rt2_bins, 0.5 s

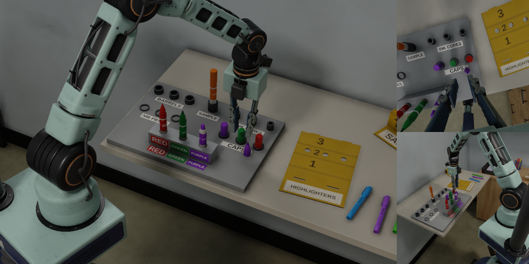R 536 -51 120, 0 0 -100, 32 -95 0, 28. Base. Camera -453 -878 1270, 52 52 -67, 71 -70 0

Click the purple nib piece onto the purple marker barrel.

0 136 118 112 128 128 128 203 128 128 128
